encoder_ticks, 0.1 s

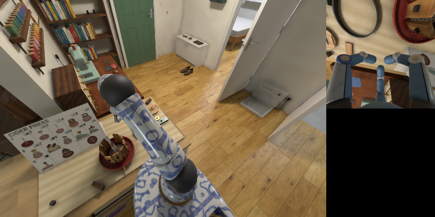R joints -18 42 -14 92 12 44 -76, 582 70 179, 6 0 -100, 25 97 1, 19, tips 0 -19 131, 15 9 130, -14 8 130. Torso joints 594. Base. Camera 5 109 855, 55 -36 -75, -55 -83 0
1846,2525,1891,3091,2186,2551,1181,19,0,-19,131,15,9,130,-14,8,130,594,0,0,2048

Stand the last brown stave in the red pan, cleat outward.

1849,2566,1854,3053,2231,2546,1316,26,0,-21,132,18,10,133,-18,11,133,594,0,0,2048
